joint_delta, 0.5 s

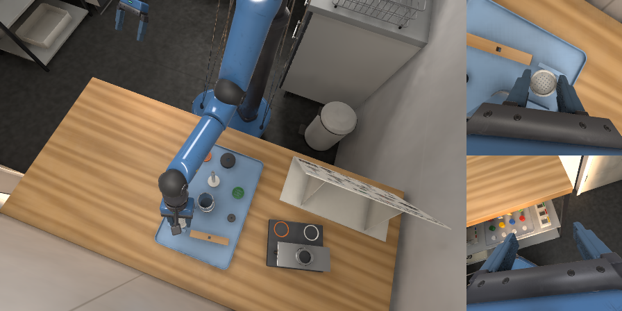R joints 21 -24 125 37 -75 124, 403 -199 987, 58 40 -71, 56 -83 -1, 94. L joints 35 21 75 -9 -75 -156, 520 565 927, 20 33 -92, 85 -52 0, 45. Torso joints 802. Base. Camera 428 665 1761, -20 -26 -95, -89 46 6

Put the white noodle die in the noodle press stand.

L573531651459353516490 B500500500
